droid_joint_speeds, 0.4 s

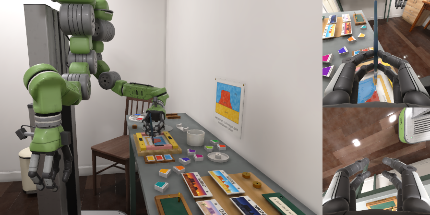R joints 85 -19 67 57 131 133 -34, 116 -596 96, 0 0 -100, 18 98 0, 30, tips 18 -23 147, 18 22 146, -18 23 147, -18 -23 147. L joints -23 -29 64 50 87 -91 29, 362 -154 94, -15 -85 -50, -99 17 0, 3, tips 19 8 146, 18 -11 146, -18 -11 146, -18 9 146. Torso joints 761. Base. Camera 381 -1184 413, 2 98 -20, 100 -2 1

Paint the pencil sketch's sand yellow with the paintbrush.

[0.00, 0.00, 0.00, 0.00, 0.00, 0.00, 0.00, 0.77, 0.000, 0.000, 0.000, 0.000, 0.000, 0.000, 0.000, 0.000, 0.000, 0.000, 0.000, 0.000, 0.35, -0.28, 0.12, 0.14, 0.17, -0.39, -0.02, 1.00, 0.000, 0.000, 0.000, 0.000, 0.000, 0.000, 0.000, 0.000, 0.000, 0.000, 0.000, 0.000, 0.000, 0.000, 0.000, 0.000]
